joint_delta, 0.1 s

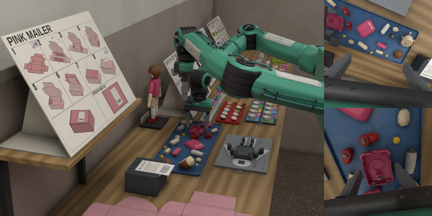R joints 103 41 -117 101 96 -70 -23, 594 -218 37, 0 0 -100, 98 -18 0, 70. L joints 104 11 -88 75 102 -98 65, 635 -14 250, 0 0 -100, 0 100 0, 110. Torso joints 552. Base. Camera 538 1589 773, 11 -93 -34, -99 -12 1

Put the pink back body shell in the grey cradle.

R489499497499486510505500 B500500500
